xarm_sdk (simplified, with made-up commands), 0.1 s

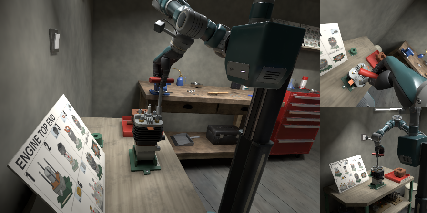R 409 18 1143, 2 9 -100, 35 -93 -8, 1, tips 16 37 124, 20 49 123, 4 57 125, -13 58 121, -28 69 110. Base. Camera 573 645 1265, -26 -92 -30, -97 23 12
arm.set_servo_cartesian([409.5, 17.5, 1143.0, -175.5, -2.8, 20.3])
arm.set_gripper_position(9)
arm.move_thumb(15.8, 36.6, 124.4)
arm.move_index(20.0, 48.6, 123.3)
arm.move_middle(3.5, 56.6, 125.4)
arm.move_ring(-12.7, 57.6, 121.3)
arm.move_little(-27.7, 69.4, 109.6)
base.move(0.0, 0.0, 0.0)

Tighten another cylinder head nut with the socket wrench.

arm.set_servo_cartesian([407.9, 18.3, 1139.0, -175.3, -2.3, 20.8])
arm.set_gripper_position(0)
arm.move_thumb(15.0, 45.0, 122.1)
arm.move_index(20.0, 42.6, 120.4)
arm.move_middle(3.9, 52.8, 123.8)
arm.move_ring(-12.7, 56.6, 121.3)
arm.move_little(-27.5, 69.2, 109.6)
base.move(-0.1, 0.1, 0.0)
